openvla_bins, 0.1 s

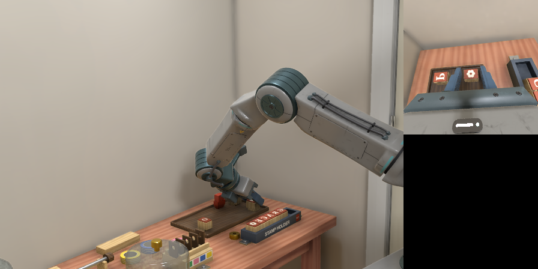R 143 180 1850, 56 47 69, 72 15 -68, 41. Camera 686, -3 -97 -25

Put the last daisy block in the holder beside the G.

128 128 128 128 128 128 1
